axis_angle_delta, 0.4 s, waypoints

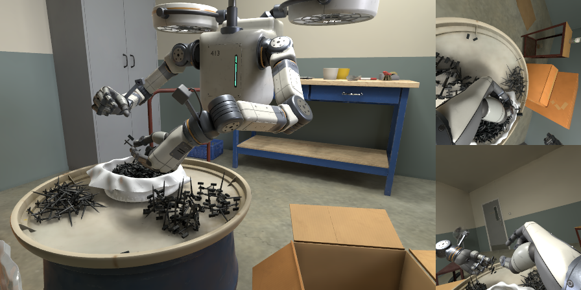R 456 -126 870, 42 86 -31, 78 -17 60, 14, tips 15 26 124, 15 67 125, 6 43 74, -10 40 66, -22 39 60. L 541 9 803, -16 -99 -5, -59 6 80, 0, tips 15 -39 124, 17 -55 126, 6 -44 67, -10 -42 59, -22 -41 54. Camera 999 458 972, -85 -45 -26, -47 88 1

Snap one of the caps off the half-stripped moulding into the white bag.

right position: 1.7 3.3 -1.4; rotation: -0.63 0.12 -0.76 0.1; gripper: 1.4; thumb: 0.0 0.0 0.0; index: 0.1 0.0 0.0; middle: 0.0 0.0 0.0; ring: 0.0 0.0 0.0; little: 0.1 0.0 0.0
left position: -2.2 -1.1 0.6; rotation: -0.70 0.65 0.29 17.4; thumb: 0.1 -0.5 -0.2; index: 0.1 0.5 -0.2; middle: 0.0 0.0 0.1; ring: 0.0 0.0 0.0; little: 0.1 0.1 0.1
